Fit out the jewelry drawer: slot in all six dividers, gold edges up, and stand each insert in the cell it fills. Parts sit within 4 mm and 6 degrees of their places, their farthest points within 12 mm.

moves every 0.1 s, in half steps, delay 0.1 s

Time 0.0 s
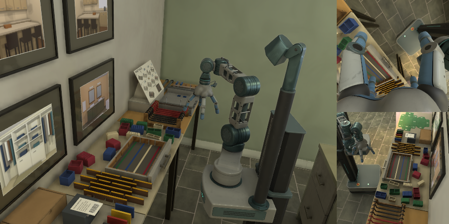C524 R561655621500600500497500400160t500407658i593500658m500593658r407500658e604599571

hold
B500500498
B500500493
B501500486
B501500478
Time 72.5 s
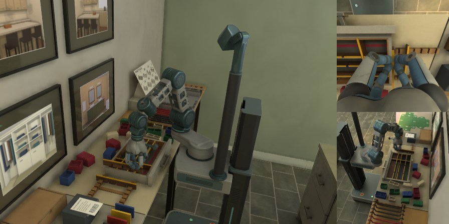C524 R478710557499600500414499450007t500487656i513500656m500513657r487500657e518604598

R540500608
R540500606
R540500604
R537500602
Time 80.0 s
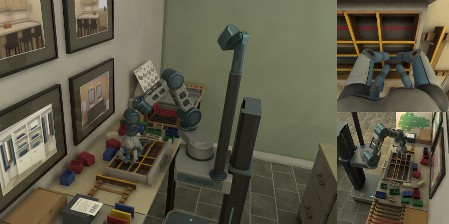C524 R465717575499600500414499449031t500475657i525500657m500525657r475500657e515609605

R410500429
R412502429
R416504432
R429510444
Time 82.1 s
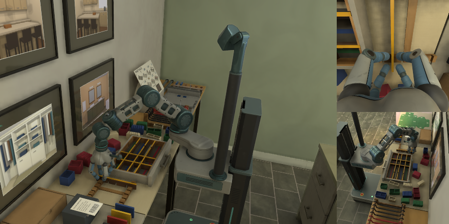C524 R434727551500600500414500450031t500475657i525500657m500525657r475500657e487626585

hold
hold
Rt500504500i495500500m500496500r505500500
hold
Rt500504500i495500500r505500500
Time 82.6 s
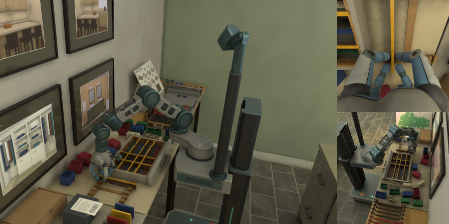C524 R434727551500600500414500450027t500477657i523500657m500523657r477500657e487626585

Rt500505500i495500500m500496500r505500500
Ri495500500m500496500r505500500
Rt500505500i495500500m500496500r505500500
Rt500505500i495500500m500496500r505500500
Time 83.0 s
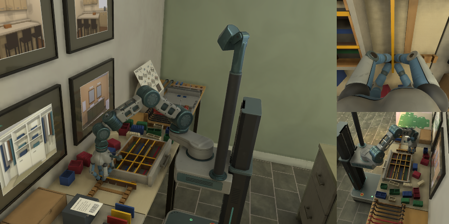C524 R434727551500600500414500450017t500482657i517500658m500519657r483500658e487626585

Rt500505500i499500500m500496500r505500500
Rt500499500m500496501r500500499
Rt500506497i490500495m500492496r509500495
Rt500516490i474500484m500478486r524500485
Rt500525484i463500473m500466474r536500474
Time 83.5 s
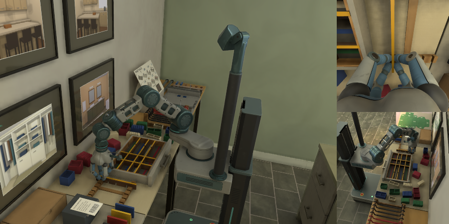C524 R434727551500600500414500450013t500484658i516500658m500516658r484500658e487626585

Rt500526483i462500471m500465473r538500472
Rt500524484r536500472
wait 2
R500492500
R500480500
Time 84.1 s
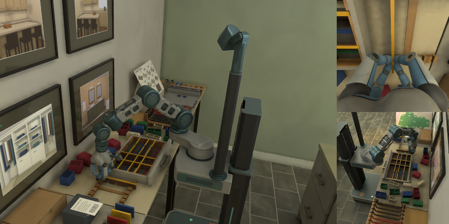C524 R434727551500600500414500450007t500487656i513500657m500513656r487500656e487626585

R500456502500502500500
R502434502500506498500e515482513
R502428502500516500500
R502436502500524500500
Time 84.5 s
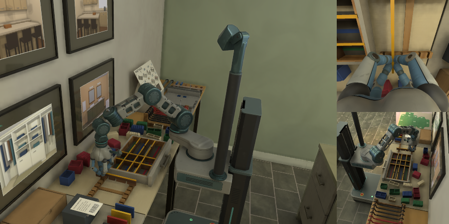C524 R434719551500600500413500451007t500487656i513500657m500513656r487500656e489623587

R504460504500532500500
R504482506500538498500
R507496510500540498500
R509498512500540500500
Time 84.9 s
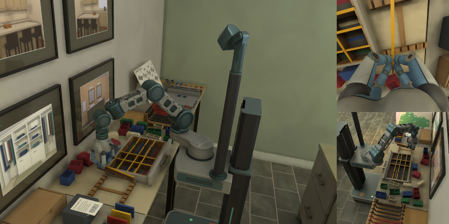C524 R435709552500600500404500472007t500487656i513500657m500513656r487500656e492619589

R513500513500540500500
R517500517500538500500
R519500521500538498500
R521500525500538500500
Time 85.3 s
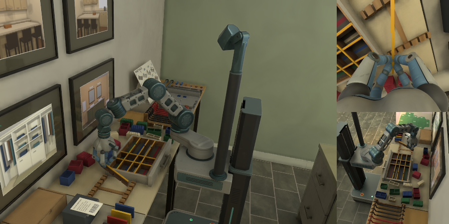C524 R437709554500600500400500500007t500487656i513500657m500513656r487500656e494617591

R526500529500540500500
R530500532500540500500
R532498536500538498500
R536500540500538498500
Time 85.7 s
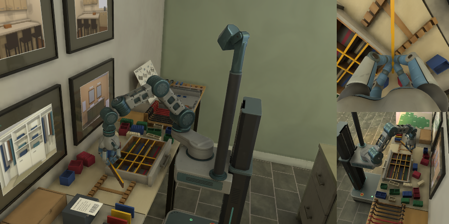C524 R443709560500600500404500529007t500487656i513500657m500513656r487500656e499614595

R540500542500538500500
R543500546500540500500
R545498550500540498500
R545500552500540498500e544488538
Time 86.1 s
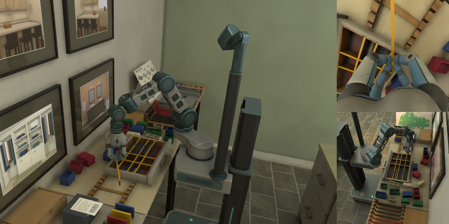C524 R451709569500600500416500555007t500487656i513500657m500513656r487500656e506610601

R547500554500538500500
R551498557500538500500
R551498557500538500500
R551500557500540498500
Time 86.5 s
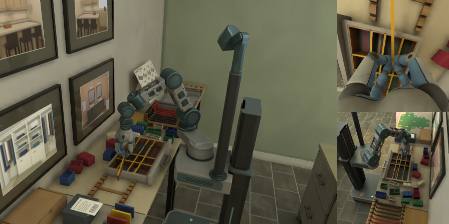C524 R461709580499600500435500576007t500487656i513500657m500513656r487500656e516607609

R551500557500540498500
R553500559500538498500i463499472m500466473r536499473
R553500557500538500500i463499472r536499473
R551500555502540500500i463499472r536499473
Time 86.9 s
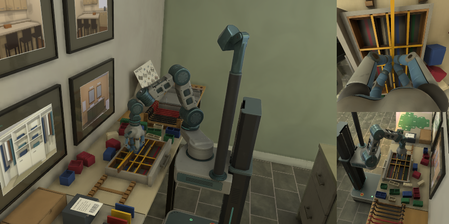C524 R472709593500600500459500591007t500487656i513500657m500513656r487500656e526604616

R549500553502540498500i463499472r536499473
R547498554500538498500i463499472r536499473
R545498552500538500500i463499472r536499473
R543500548500540500500t500523485i463499472r536499473
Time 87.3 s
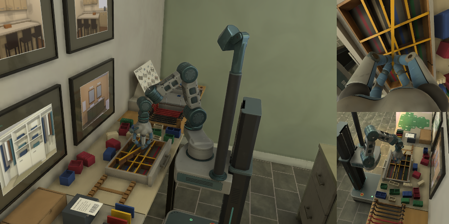C524 R482709604500600500487500599007t500487656i513500657m500513656r487500656e537601622

R538500544500540500500i464499472r536499473
R536500542500538498500i464498472r536498473
R534500538500538498500i464498472r536498473
R532500532500540500500i463498472r536498473
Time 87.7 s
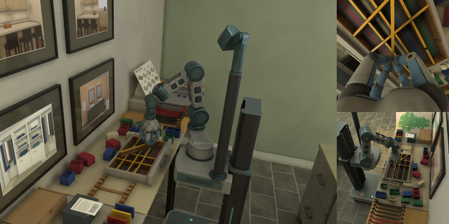C524 R490709614500600500516500599007t500487656i513500657m500513656r487500656e546600625

R528500529502540500500i463498472r536498473
R523500527502538500500i464498472r536498473
R519500523500538500500i464498472r536498473
R517500519500540500500i464498472r536498473
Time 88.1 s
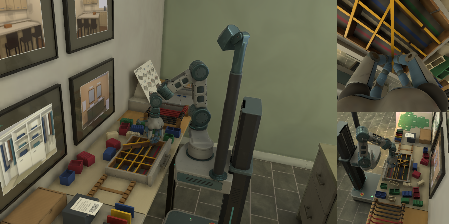C524 R496709620500600500543500590007t500487656i513500657m500513656r487500656e552599627

R515498515500540500500i463498472r536498473
R511500511500538500500i463498472r536498473
R509500510500538500500i464498472r536498473
R506500508500538500500i464498472r536498473
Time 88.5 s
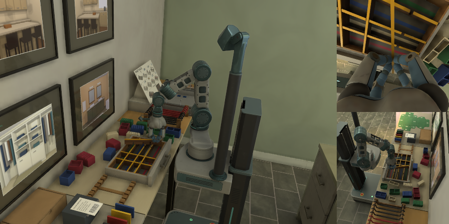C524 R499709624500600500567500574007t500487656i513500657m500513656r487500656e556599627

R502504506500536500500i464498472r536498473
R502510502500530500500i463498472r536498473
R500518500500520500500i463498472r536498473
R500522500500510500500i464498472m501466473r536498473
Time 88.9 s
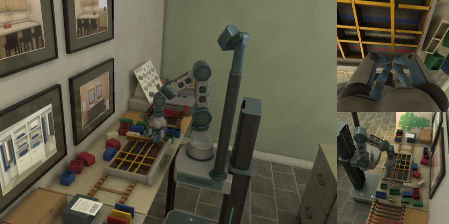C524 R500710625500600500584500555007t500487656i513500657m500513656r487500656e556599627

R500518500i464498472m501466473r536498473
R500510500i464498472m501466473r536498473
R500504500i463498472m501466473r536498473
R500502500i463498472r536498473
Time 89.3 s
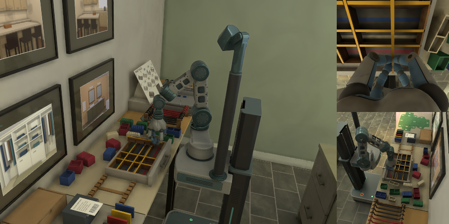C524 R500714625500600500586500551007t500487656i513500657m500513656r487500656e553600627

Ri464498472r536498473
Ri464498472r536498473
Ri463498472r536498473
R500500500i463498472r536498473
Ri463498472r536498473
Ri464498472r536498473
Ri463498472r536497473
R500500500502502502500i463497472r536497473
R500500498502502506500i463497472r536497473
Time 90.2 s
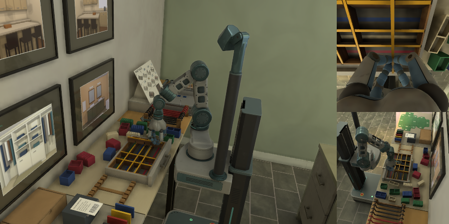C524 R500714625500600500586500551007t500487656i513500657m500513656r487500656e553600627

R502502496502502508500i463497471m501466472r536497472e518504493
R502506498504502508500i463497471m501466472r536497472
R504508498i463497472m501466473r536497473
R498510498i463497472m501466473r536497473
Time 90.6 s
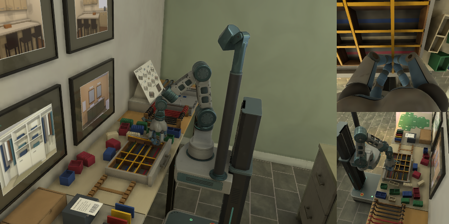C524 R501715624495600503587503550007t500487656i513500657m500513656r487500656e555600626

R498508500500500502500i463497472m501466473r536497473
R502506500i463497472m501466473r536497473e504506494
R502504502i463497472m501466473r536497473e506506494
R502504504i463497472m501466473r535497473
